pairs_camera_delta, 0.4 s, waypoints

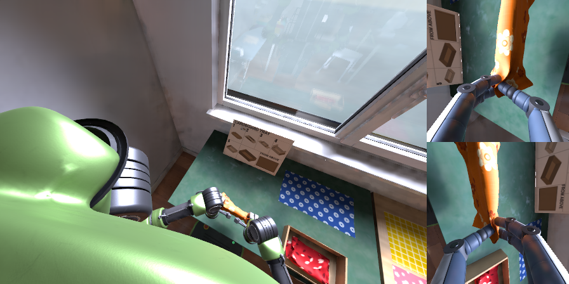R 186 391 723, 18 8 98, 42 -91 0, 0, tips 0 -12 143, 12 2 145, -12 4 144. L 40 324 770, 33 15 93, -42 91 1, 0, tips 0 9 143, 12 -3 147, -12 -9 142. Base. Camera 1010, 0 -56 -83

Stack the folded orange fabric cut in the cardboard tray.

R: position x=+1 y=+1 z=-1 thumb thumb_x=+0 thumb_y=+23 thumb_z=-13 index index_x=+0 index_y=-20 index_z=-11 middle middle_x=+0 middle_y=-17 middle_z=-9 | L: position x=+0 y=+1 z=-1 rotation rx=+0.1 ry=-0.1 rz=+0.1 thumb thumb_x=+0 thumb_y=-23 thumb_z=-13 index index_x=+0 index_y=+24 index_z=-14 middle middle_x=+0 middle_y=+7 middle_z=-3 | base forward=-29 left=-88 turn_left=+0.1
